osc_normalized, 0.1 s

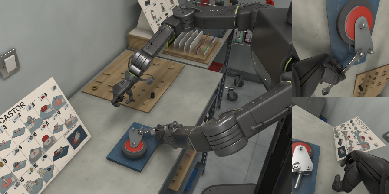R 626 -83 141, 0 0 -100, 90 43 0, 15, tips 14 20 91, 14 59 91, 5 36 62, -9 34 56, -18 33 50. L 481 -26 63, 19 -98 -7, -3 -7 100, 0, tips 13 -35 104, 20 -47 105, 5 -47 104, -9 -36 47, -18 -35 43. Base. Camera 580 904 938, -4 -79 -61, -100 5 0

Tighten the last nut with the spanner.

[0.000, 0.000, 0.000, 0.000, 0.000, 0.000, 0.62, 0.000, 0.000, 0.000, 0.000, 0.000, 0.000, 0.000, 0.000, 0.000, 0.000, 0.000, 0.000, 0.000, 0.000, 0.000, -0.004, 0.019, -0.002, 0.000, 0.001, -0.064, 0.99, 0.000, 0.000, 0.000, 0.000, 0.000, 0.000, 0.000, 0.000, 0.000, 0.000, 0.000, 0.000, 0.000, 0.000, 0.000, 0.000, 0.000, 0.000]
